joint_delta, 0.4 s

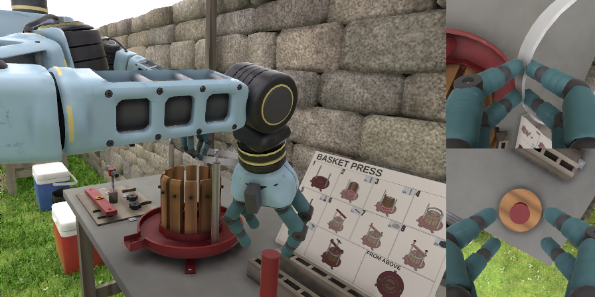R joints 102 133 -103 133 -88 73 -121, 286 -441 263, 33 18 -93, 50 -87 0, 45, tips 19 -31 131, 19 31 131, -19 30 131, -19 -31 132. L joints 104 39 -119 100 -97 63 71, 529 171 220, 24 3 -97, 96 13 24, 0, tips 19 8 130, 19 -4 130, -19 -4 130, -19 7 131. Torso joints 733. Base. Camera -33 -768 493, 56 80 -22, 82 -57 3

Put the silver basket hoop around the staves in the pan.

R500502502501502501499501t500500500i500500500m500500500r500500500 L531363564551536560635500t500473482i500537470m500537470r500459463 B500500500
